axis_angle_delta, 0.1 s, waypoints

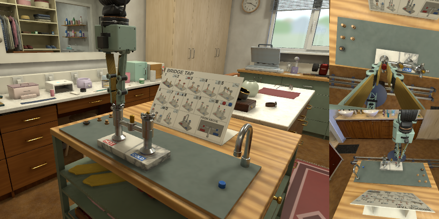R 806 -86 1061, 0 0 -100, -1 -100 0, 18. Camera 323 -681 1257, 75 59 -30, 63 -78 4

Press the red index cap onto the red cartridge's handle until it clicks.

position: 0.0 0.0 -1.0; rotation: 0.02 0.64 0.77 0.8; gripper: 0.9
